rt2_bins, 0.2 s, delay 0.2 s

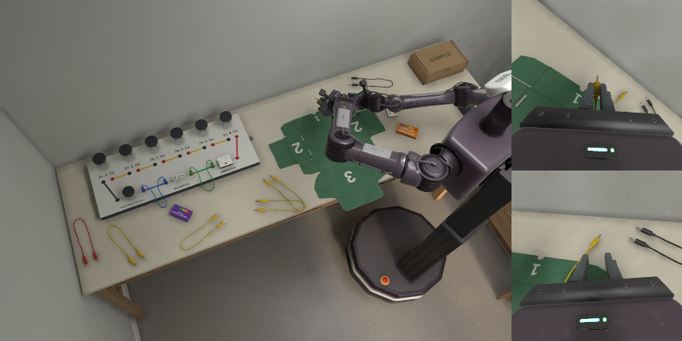R 645 -37 920, 77 -3 -64, -4 -100 0, 30. L 671 112 983, 70 -13 -70, 17 -92 34, 11. Base. Camera -99 1058 2612, 36 -27 -89, -60 -80 0

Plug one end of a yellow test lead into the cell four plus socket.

0 132 132 125 128 128 114 185 128 128 128 128 128 128 255 128 128 128
